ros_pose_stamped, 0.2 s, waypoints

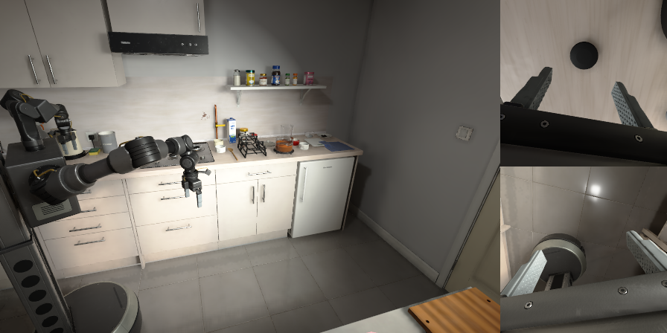R 564 -387 997, 0 0 -100, 0 -100 0, 110. L 204 704 1033, 0 0 -100, 64 76 0, 82. Base. Camera 103 -1330 1618, 61 69 -40, 75 -66 1
right_pose: {position: {x: 0.5644, y: -0.3869, z: 0.9967}, orientation: {x: -1.000, y: 0.000, z: 0.001, w: 0.000}}
right_gripper: {position: 0.1100}
left_pose: {position: {x: 0.2038, y: 0.7038, z: 1.0329}, orientation: {x: -0.343, y: -0.939, z: 0.000, w: 0.001}}
left_gripper: {position: 0.0816}
base: {forward: 0.0000, left: 0.0000, turn_left: 0.000}

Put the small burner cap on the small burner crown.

right_pose: {position: {x: 0.5643, y: -0.3868, z: 0.9968}, orientation: {x: -1.000, y: 0.000, z: 0.000, w: 0.000}}
left_pose: {position: {x: 0.2039, y: 0.7039, z: 1.0248}, orientation: {x: -0.340, y: -0.940, z: 0.000, w: 0.002}}
base: {forward: 0.0001, left: 0.0000, turn_left: -0.001}
